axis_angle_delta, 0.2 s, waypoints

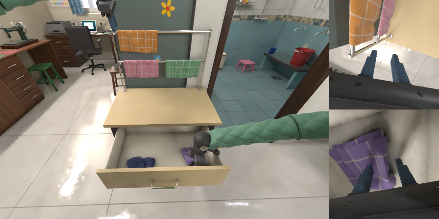R 551 -175 648, 8 0 -100, -100 -3 -8, 48. L 957 262 1253, 36 1 -93, -93 -3 -36, 30. Base. Head 0 39. Camera 149 0 1362, 77 0 -64, 0 -100 0

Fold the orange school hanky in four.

right position: -0.5 0.0 0.3; rotation: -0.01 1.00 0.02 1.6; gripper: 5.2
left position: 0.0 0.0 0.0
base: 0.0 0.0 0.0
